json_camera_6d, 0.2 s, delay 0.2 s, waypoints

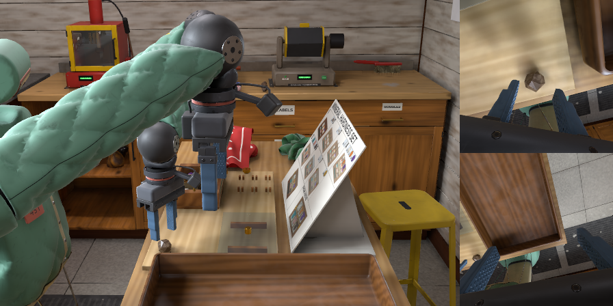R -22 49 796, 1 94 34, -10 33 -94, 110. L -150 173 1187, 1 94 34, -54 29 -79, 48. Camera 628, -1 -94 -34
{"right": {"position": [-0.022, 0.049, 0.796], "rotation": [0.995, 0.023, -0.097, -0.099, 0.335, -0.937], "gripper": 0.110}, "left": {"position": [-0.150, 0.173, 1.187], "rotation": [0.844, 0.170, -0.508, -0.536, 0.289, -0.794], "gripper": 0.048}}

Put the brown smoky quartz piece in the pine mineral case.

{"right": {"position": [-0.022, 0.049, 0.796], "rotation": [0.995, 0.022, -0.097, -0.099, 0.334, -0.937], "gripper": 0.110}, "left": {"position": [-0.149, 0.198, 1.199], "rotation": [0.840, 0.172, -0.515, -0.543, 0.287, -0.789], "gripper": 0.048}}
